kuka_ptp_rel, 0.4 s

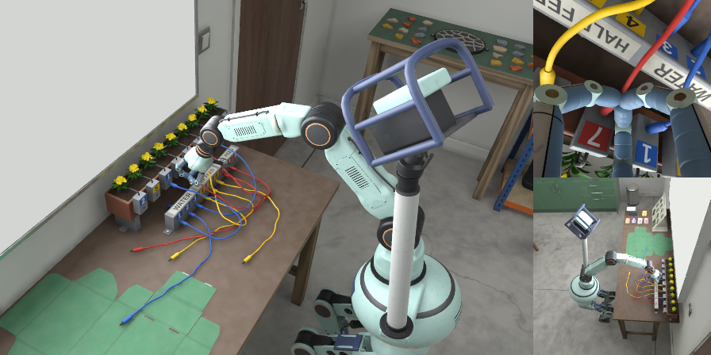R joints -4 30 77 -3 38 -86, 661 36 113, 40 0 -92, -2 100 0, 0, tips 0 -10 132, 3 3 133, -6 5 132. Torso joints 137. Base. Camera -55 1090 1228, 29 -70 -65, -89 -44 8

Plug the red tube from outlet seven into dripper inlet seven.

PTP_REL {A1 -0.19, A2 -1.57, A3 2.89, A4 -0.32, A5 -1.05, A6 0.66}
SET_thumb({thumb_x 0.0, thumb_y -29.6, thumb_z 21.2})
SET_index({index_x 37.2, index_y 22.2, index_z 38.3})
SET_middle({middle_x -32.6, middle_y 18.8, middle_z 33.3})
SET_base({forward 0.4, left 0.0, turn_left -0.01})
